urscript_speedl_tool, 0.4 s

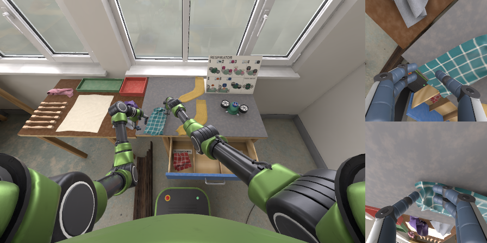R -133 814 631, -37 91 20, 6 24 -97, 26, tips 0 -22 145, 12 21 147, -12 21 147. L -282 775 465, 5 100 -5, 74 0 67, 35, tips 0 27 145, 12 -25 147, -12 -26 147. Base. Head 0 57. Camera 1601, 0 84 54, 100 0 0

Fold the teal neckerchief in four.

speedl(in_tool([-0.005, 0.002, -0.017, 0.00, 0.00, 0.00]), a=5) # right
rq_move(202) # right
set_thumb([0.000, 0.000, 0.000]) # right
set_index([0.000, 0.000, 0.000]) # right
set_middle([0.000, 0.000, 0.000]) # right
speedl(in_tool([0.001, -0.005, -0.002, 0.00, 0.00, -0.04]), a=5) # left
rq_move(188) # left
set_thumb([0.000, -0.005, 0.000]) # left
set_index([0.000, 0.003, 0.001]) # left
set_middle([0.000, 0.006, 0.000]) # left
set_base([0.000, 0.000, 0.000])
set_head([0.00, 0.00])
